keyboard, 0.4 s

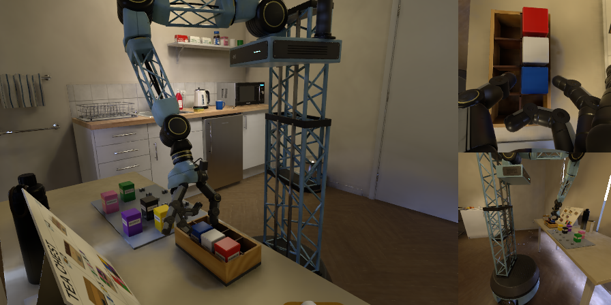R -86 380 689, 29 85 -45, -77 -7 -63, 60, tips 0 -43 176, 30 115 165, 0 40 178, -30 -26 119. Base. Camera 481, 0 25 97, 100 2 0

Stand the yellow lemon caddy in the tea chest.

> a42 r33 w41 k3 l2
